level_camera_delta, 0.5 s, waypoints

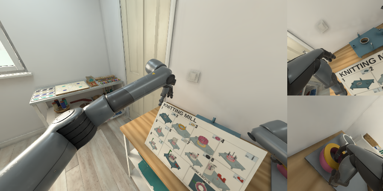R 692 522 251, 2 100 -4, 77 -4 -64, 20, tips 17 22 107, 26 72 109, 6 44 75, -13 40 67. L 129 282 495, -1 100 0, -63 0 -77, 96, tips 17 13 122, 29 -106 123, 6 -107 125, -18 -107 121. Base. Head -10 27. Camera 1365, 0 46 89, 100 0 0

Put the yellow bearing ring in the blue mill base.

R515465495501475501499t500500500i500500500m500500500r500500500 L500500500 B500500500
